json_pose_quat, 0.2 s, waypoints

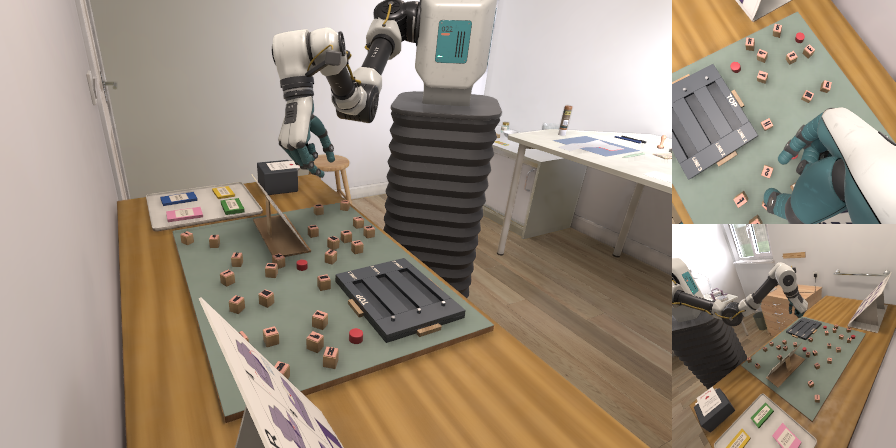R 591 -222 254, -33 44 -83, 84 -26 -47, 16, tips 15 25 124, 15 69 125, 6 44 75, -10 40 66, -21 39 59. Base. Camera 1409 8 534, -87 -22 -44, -25 97 2
{"arm": {"position": [0.591, -0.222, 0.254], "rotation": [0.288, -0.794, -0.535, 0.015], "gripper": 0.016, "thumb": [0.015, 0.025, 0.124], "index": [0.015, 0.069, 0.125], "middle": [0.006, 0.044, 0.075], "ring": [-0.010, 0.040, 0.066], "little": [-0.021, 0.039, 0.059]}, "base": [0.000, 0.000, 0.000]}

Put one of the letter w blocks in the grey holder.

{"arm": {"position": [0.571, -0.261, 0.236], "rotation": [0.263, -0.818, -0.511, 0.004], "gripper": 0.017, "ring": [-0.010, 0.040, 0.067]}}
